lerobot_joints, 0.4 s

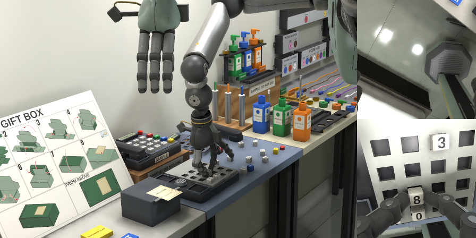R joints 86 15 -121 92 -66 -3 -74, 463 -109 57, -7 -13 -99, -47 -87 15, 14, tips 0 -17 145, 23 93 136, 0 15 147, -23 94 136. L joints -18 138 21 102 -73 43 -145, 480 412 471, 0 0 -100, 0 -100 0, 126, tips 0 76 145, 23 -74 147, 0 -74 147, -23 -74 147. Torso joints 821. Base. Camera 262 1490 743, 16 -94 -31, -99 -16 -3
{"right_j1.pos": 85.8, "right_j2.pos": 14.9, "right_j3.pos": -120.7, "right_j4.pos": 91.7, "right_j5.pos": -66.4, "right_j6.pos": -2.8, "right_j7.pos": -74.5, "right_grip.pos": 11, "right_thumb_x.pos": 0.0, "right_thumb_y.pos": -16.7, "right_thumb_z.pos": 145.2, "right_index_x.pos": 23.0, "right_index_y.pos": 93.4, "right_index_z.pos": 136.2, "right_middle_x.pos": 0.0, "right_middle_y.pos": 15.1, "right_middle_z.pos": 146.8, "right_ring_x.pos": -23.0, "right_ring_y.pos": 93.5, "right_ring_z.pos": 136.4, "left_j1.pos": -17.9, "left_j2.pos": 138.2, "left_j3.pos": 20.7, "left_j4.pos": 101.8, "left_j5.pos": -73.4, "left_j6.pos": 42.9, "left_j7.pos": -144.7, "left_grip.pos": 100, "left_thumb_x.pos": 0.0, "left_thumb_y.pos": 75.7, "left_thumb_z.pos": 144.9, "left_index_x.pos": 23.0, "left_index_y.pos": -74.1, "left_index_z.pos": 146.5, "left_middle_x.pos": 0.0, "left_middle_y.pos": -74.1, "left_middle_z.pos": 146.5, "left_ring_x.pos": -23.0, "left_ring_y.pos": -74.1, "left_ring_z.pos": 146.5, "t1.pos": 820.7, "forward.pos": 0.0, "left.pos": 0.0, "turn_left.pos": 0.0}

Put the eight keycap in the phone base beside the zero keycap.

{"right_j1.pos": 85.4, "right_j2.pos": 14.7, "right_j3.pos": -120.9, "right_j4.pos": 91.2, "right_j5.pos": -66.0, "right_j6.pos": -3.1, "right_j7.pos": -74.7, "right_grip.pos": 0, "right_thumb_x.pos": 0.0, "right_thumb_y.pos": -13.2, "right_thumb_z.pos": 144.3, "right_index_x.pos": 23.0, "right_index_y.pos": 93.5, "right_index_z.pos": 136.1, "right_middle_x.pos": 0.0, "right_middle_y.pos": 9.7, "right_middle_z.pos": 145.1, "right_ring_x.pos": -23.0, "right_ring_y.pos": 93.3, "right_ring_z.pos": 136.6, "left_j1.pos": -17.9, "left_j2.pos": 138.2, "left_j3.pos": 20.7, "left_j4.pos": 101.8, "left_j5.pos": -73.4, "left_j6.pos": 42.9, "left_j7.pos": -144.7, "left_grip.pos": 100, "left_thumb_x.pos": 0.0, "left_thumb_y.pos": 75.7, "left_thumb_z.pos": 144.9, "left_index_x.pos": 23.0, "left_index_y.pos": -74.1, "left_index_z.pos": 146.5, "left_middle_x.pos": 0.0, "left_middle_y.pos": -74.1, "left_middle_z.pos": 146.5, "left_ring_x.pos": -23.0, "left_ring_y.pos": -74.1, "left_ring_z.pos": 146.5, "t1.pos": 820.7, "forward.pos": 0.0, "left.pos": 0.1, "turn_left.pos": 0.0}
